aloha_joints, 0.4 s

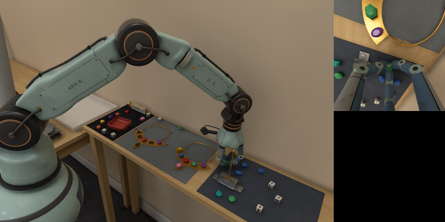R joints 16 46 76 3 51 -32, 569 -169 27, 0 0 -100, 97 24 0, 13, tips 0 -15 146, 13 7 146, -13 8 146. Torso joints 286. Camera 93 -640 608, 39 77 -50, 89 -45 0
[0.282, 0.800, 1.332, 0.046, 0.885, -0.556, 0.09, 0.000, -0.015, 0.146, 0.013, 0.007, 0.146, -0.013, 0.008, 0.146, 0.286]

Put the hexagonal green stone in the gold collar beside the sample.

[0.212, 0.614, 1.582, 0.037, 0.815, -0.410, 0.00, 0.000, -0.005, 0.141, 0.000, 0.000, 0.139, 0.000, 0.000, 0.139, 0.286]
